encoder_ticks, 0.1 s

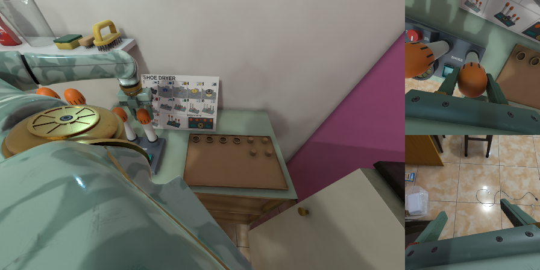R joints -20 1 54 28 117 20 119, -203 -455 516, -41 -42 -81, -84 51 16, 110. L joints 82 120 -89 120 118 -93 80, 210 559 1002, 0 0 -100, 80 -60 0, 52. Torso joints 360. Base. Head 50 49. Camera 108 60 1394, 43 50 -75, 76 -65 0
1825,2061,2666,2371,3375,2279,3403,110,2986,3417,1039,3408,3393,994,2961,52,360,0,0,2048,2613,2603

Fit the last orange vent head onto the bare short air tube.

1825,2060,2666,2372,3376,2279,3402,110,2986,3416,1038,3408,3393,994,2961,68,360,0,0,2048,2613,2603
